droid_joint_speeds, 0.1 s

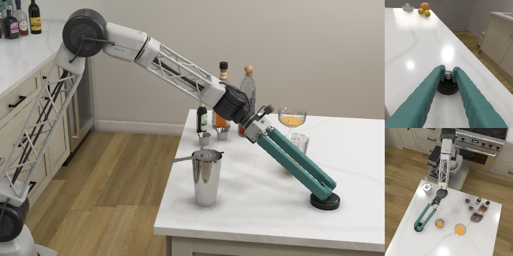R joints 74 23 100 -82 30 -78, 153 -1071 967, -29 -80 -53, -94 34 0, 23. Torso joints 171. Camera -1350 -899 1800, 90 16 -40, 18 -98 2

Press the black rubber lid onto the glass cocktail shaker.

[0.00, 0.00, 0.00, 0.00, 0.00, 0.00, 1.00, 0.000]
